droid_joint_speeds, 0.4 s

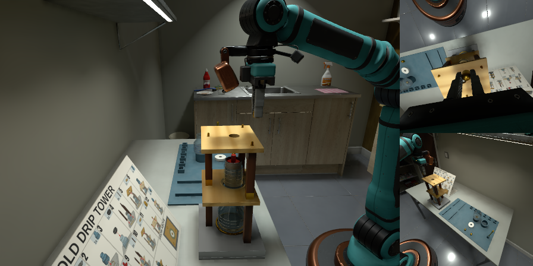R joints -30 3 71 0 107 17, 571 289 404, -1 0 -100, -21 98 0, 19. Camera 586 912 562, 20 -92 -33, -98 -21 -2

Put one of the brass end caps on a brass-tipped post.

[-0.09, 0.03, 0.14, 0.00, -0.17, 0.09, 0.99]
